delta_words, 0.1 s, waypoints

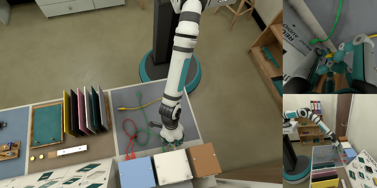R 121 883 126, 14 91 -38, 96 -3 28, 11, tips 0 -12 149, 26 -8 108, 6 13 148, -7 12 148, 20 6 93. Base. Camera 927, -3 91 40, 100 4 0

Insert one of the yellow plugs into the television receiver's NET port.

R right 2 down 5 near 2 tipaway 0 close 11t500519488i500500500m494488493r507488493l500500500 B500499500
